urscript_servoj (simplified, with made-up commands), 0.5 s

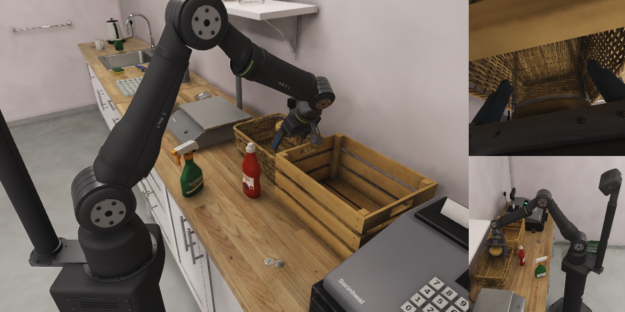R joints -32 42 78 33 66 71, 460 403 116, -28 41 -87, -82 -57 -1, 110. Camera 357 -546 630, -7 86 -51, 100 6 -5
servoj([-0.5533, 0.7295, 1.3576, 0.5789, 1.1494, 1.2477])
rq_move(0)

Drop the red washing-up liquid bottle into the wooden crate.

servoj([-0.5550, 0.6343, 1.3039, 0.5401, 1.2753, 1.3388])
rq_move(93)
